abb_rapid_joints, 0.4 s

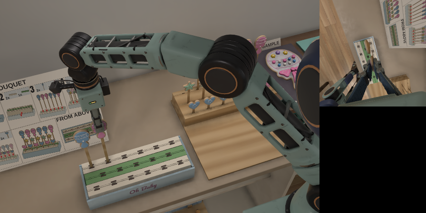R joints -44 43 4 64 -4 72 -42, 459 445 276, 2 0 -100, 100 0 2, 7. Torso joints 435. Base. Camera -210 452 1095, 62 -18 -76, -32 -95 -3
MoveAbsJ [-44.3,43.2,3.9,64.3,-3.7,72.1,-41.8], vmax, fine, tool0;
g_MoveTo 7.3;
Set_torso [434.6];
Set_base [0.0,0.0,0.0];

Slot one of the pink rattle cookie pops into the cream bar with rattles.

MoveAbsJ [-44.7,42.9,3.8,66.3,-4.1,70.0,-41.2], vmax, fine, tool0;
g_MoveTo 4.9;
Set_base [-0.1,0.0,0.0];
